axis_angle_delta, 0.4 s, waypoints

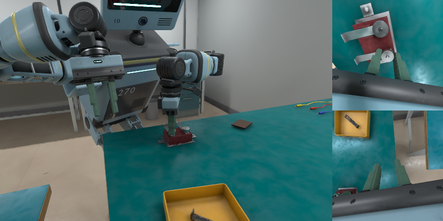R 504 -353 199, 39 -13 -91, -31 -95 0, 30. L 474 -107 56, 1 0 -100, 62 -78 1, 26. Base. Camera 913 -550 348, -68 65 -34, 69 72 -2

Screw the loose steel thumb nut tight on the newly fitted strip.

right position: 0.0 0.0 0.0
left position: -0.2 0.1 0.0; rotation: 0.01 0.01 -1.00 51.7; gripper: 1.7
